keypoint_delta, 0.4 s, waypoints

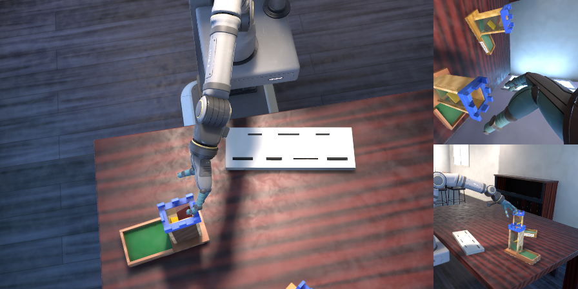R -107 1116 350, -60 78 -21, 32 0 -95, 81, tips 13 -8 104, 18 86 105, 3 86 106. Base. Camera 1398, -3 92 39, 100 3 0

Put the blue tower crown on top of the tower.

R506479510500501501499500500t500500501i500500500m500500500 B500500500
